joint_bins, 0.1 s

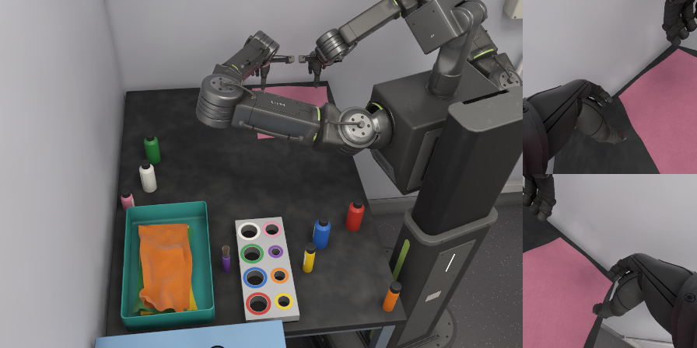R joints 117 -3 -111 99 -100 81 -61, 466 90 138, 1 1 -100, 96 -29 0, 54, tips 13 6 104, 18 72 105, 3 73 105, -10 73 103, -23 74 92. L joints 122 65 -123 118 76 -51 42, 511 243 138, 0 0 -100, -96 29 0, 53, tips 13 -6 105, 18 -72 106, 3 -72 105, -11 -73 102, -23 -75 92. Torso joints 610. Base. Camera -666 774 1107, 62 -29 -73, -39 -92 3

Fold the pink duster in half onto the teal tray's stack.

128 128 128 128 128 128 128 171 128 128 128 128 128 128 128 128 128 128 128 128 128 128 128 128 128 128 128 128 128 128 169 128 128 128 128 128 128 128 128 128 128 128 128 128 128 128 128 128 128 125
